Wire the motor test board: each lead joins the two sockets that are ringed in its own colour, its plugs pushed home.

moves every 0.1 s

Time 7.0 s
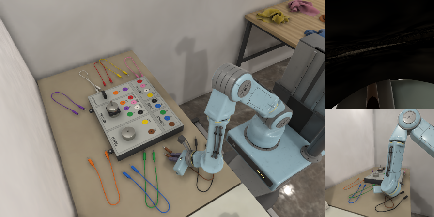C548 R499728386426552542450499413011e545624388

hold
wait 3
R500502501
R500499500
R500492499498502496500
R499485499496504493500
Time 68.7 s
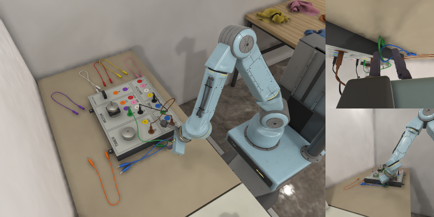C548 R496718399445581522488518402026e554611425

R488508509489487507500
R489509508489487506500
R492507506491489505500
R495504503493493503500
R497502501496496502500
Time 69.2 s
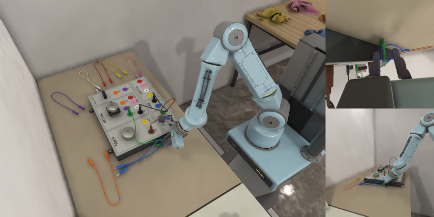C548 R491722403436577497507501400026e552616441

R499500500
hold
hold
hold
R494502499500504504493
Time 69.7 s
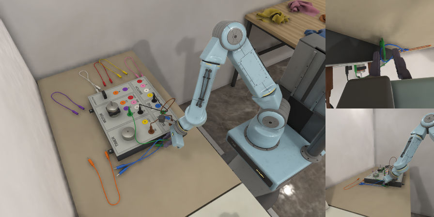C548 R491722403435576495508500400026e552616443

R490505499499507507500
R490510500500508509500
R493513501500507509500
R496511499500504505500
R498507500
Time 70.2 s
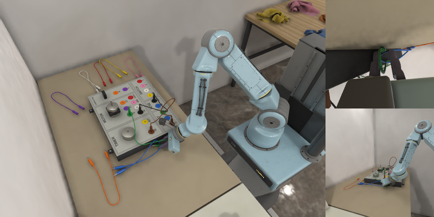C548 R487727403425567502497500400019e542624442

hold
hold
R500501500500500500481
hold
hold
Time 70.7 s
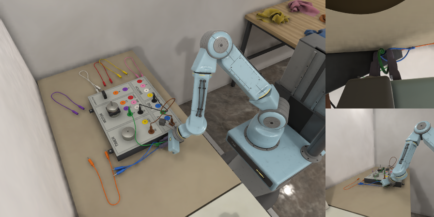C548 R487727403425566503496500400012e541625442

hold
hold
hold
R503499501
R506496500
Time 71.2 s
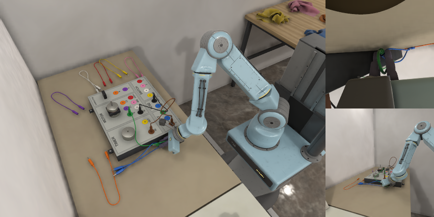C548 R487727403425566503496500400011e542625442

R512491499500503497500
R516486498500506494500
R517482498500509491500
R515480499499511489500
R511479500498511489500
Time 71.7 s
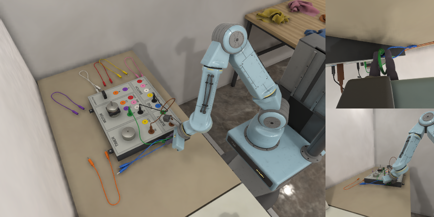C548 R495720402435575511484501401011e552614436

R507478500498510490500e526481490
R504478500498510490500e522487497
R502477502497511489500e519490500
R501477503496511489500e516491502
R500475503496512489500e512494505
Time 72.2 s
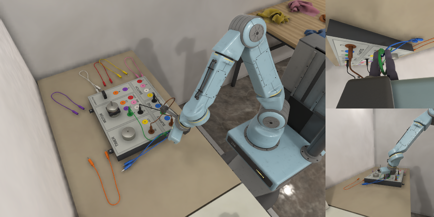C548 R497707403454587517465500406011e564606434

R499474504496513489500e508497507
R498473505495514488500
R498474505494513488500
R498475507493513489500
R498475510493513489500
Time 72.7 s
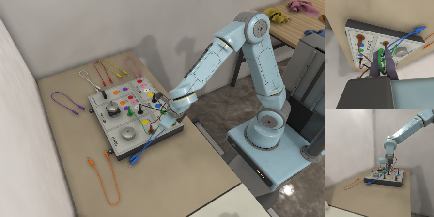C548 R497693405478596516444501417011e567606438

R497477513492513489500
R497480516492513490500
R498483519492513491500
R498487521491512491500
R497492524490513491500
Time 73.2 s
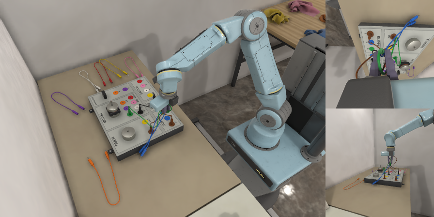C548 R496682414499600502426501433011e567608445

R497496525490513491500
R498500525490513492500e495512524
R498503525490513493500
R498508525489513493500
R498512522489513493500
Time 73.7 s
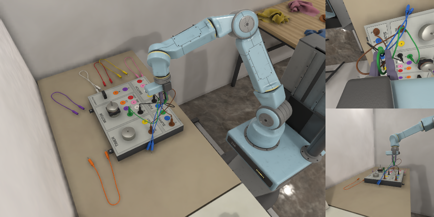C548 R494683428512597481412502453011e565614457

R498515520489513494500
R499518517488513495500
R499521516488513496500
R499521513488513496500
R499522512487513497500
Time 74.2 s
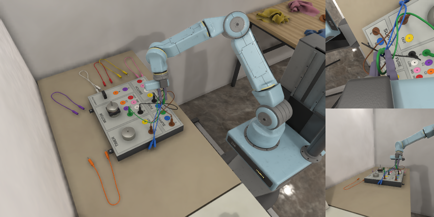C548 R493693437513589457403503476011e563623471

R499523511487513497500
R499523510488514498500
R499523508488513499500
R501518505490510499500
R500514503492508499500
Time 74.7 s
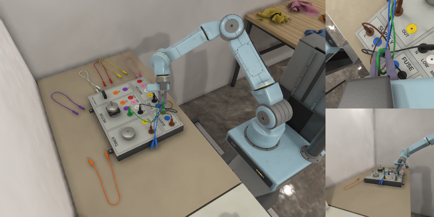C548 R493704442504576436400503498011e565633484

R500508501496505500500
R500504500
hold
hold
hold
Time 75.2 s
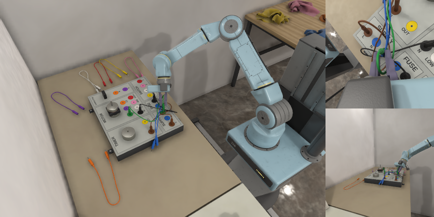C548 R493707442501574433400503502011e566635486

hold
hold
R499502501500500502500
R498503502501500504500
R498504502
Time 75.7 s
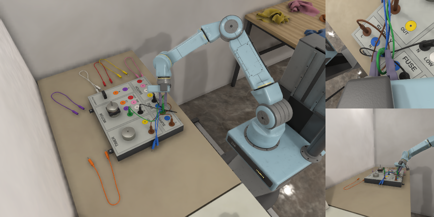C548 R492707442499574433400501502011e566635486

R499504500
R500505500
R501505500
R500506500
R500506500
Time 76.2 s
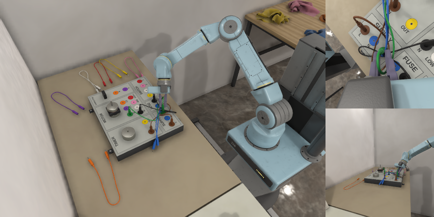C548 R492710442498575433400500502011e565636487

R500505500
hold
hold
hold
hold
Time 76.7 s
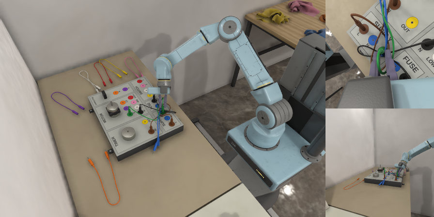C548 R492711442498575434400500502011e565637487

hold
hold
hold
hold
hold
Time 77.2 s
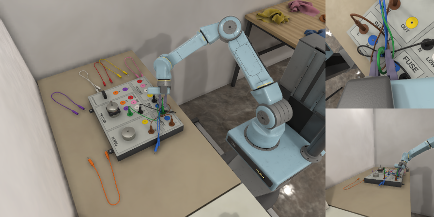C548 R492711442498575434400499502011e565637487

hold
hold
hold
hold
hold
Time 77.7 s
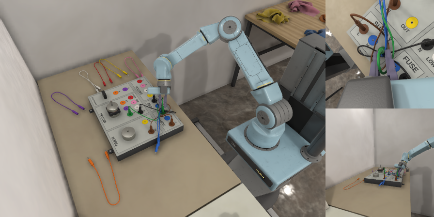C548 R492711442498575433400499502011e565637487

R501507500
R501513500
R501514501501500499500
R500512501
R500508501
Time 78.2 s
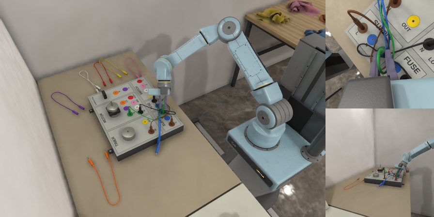C548 R492713442498574433400499502011e564638488

R500505500501500499500
R500504500
hold
hold
hold
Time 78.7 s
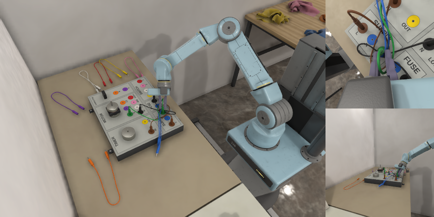C548 R492713442498574433400499502011e564638488

R501504500501500499510
R501504500501500499509
R500504500
hold
hold
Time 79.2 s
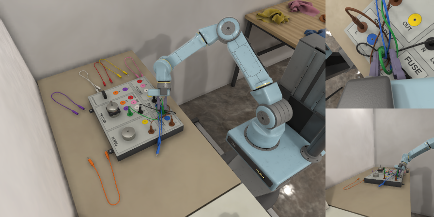C548 R492714442499575434400500502020e564638488

hold
R500498501500500500530
R500496501
R500497500
hold
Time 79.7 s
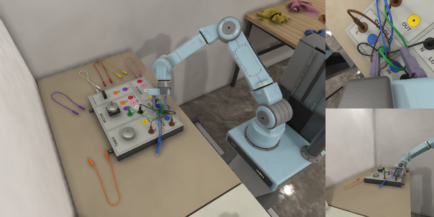C548 R492713442499575434400500502049e564638488

hold
hold
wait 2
R500499504
R501497507
R501497509
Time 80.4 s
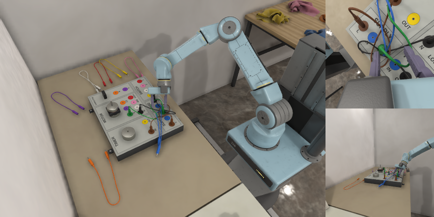C548 R493712444499575434400500502050e565637488

R501497509
hold
hold
hold
R500500501500500500465
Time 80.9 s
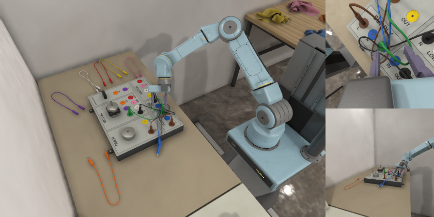C548 R493711446499575434400500502050e566637488

hold
hold
hold
hold
hold
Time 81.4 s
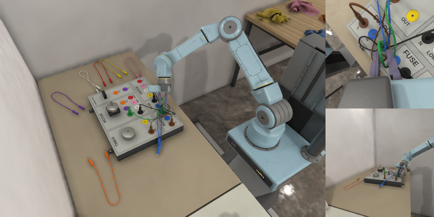C548 R493711446499575434400500502015e566637488

R500501497
R500503493
R500503491
R500504490
R499503492
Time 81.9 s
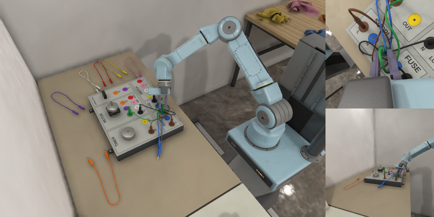C548 R493713442499575434400500502015e565637488

R498501496
hold
hold
R499500500500500500485
hold
